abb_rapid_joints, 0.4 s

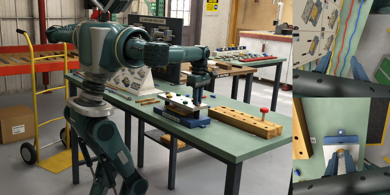R joints 80 115 -83 133 -89 85 98, 229 -444 105, 0 -1 -100, -98 -18 0, 17. L joints 102 108 -81 139 -77 106 -58, 227 393 181, 0 0 -100, -100 0 0, 50. Torso joints 420. Base. Camera -748 -1394 506, 57 77 -28, 81 -59 3
T_ROB_R: MoveAbsJ [80.1,115.0,-83.4,133.2,-89.1,85.4,97.8], vmax, fine, tool0;
T_ROB_R: g_MoveTo 17.0;
T_ROB_L: MoveAbsJ [101.5,107.7,-80.9,138.7,-76.8,106.0,-57.6], vmax, fine, tool0;
T_ROB_L: g_MoveTo 49.7;
Set_torso [419.7];
Set_base [0.0,0.0,0.0];

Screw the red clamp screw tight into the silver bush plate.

T_ROB_R: MoveAbsJ [81.7,114.9,-84.7,133.2,-90.0,86.0,104.9], vmax, fine, tool0;
T_ROB_R: g_MoveTo 0.0;
T_ROB_L: MoveAbsJ [101.6,107.5,-80.8,138.7,-76.7,106.1,-57.5], vmax, fine, tool0;
Set_base [0.0,-0.1,0.0];
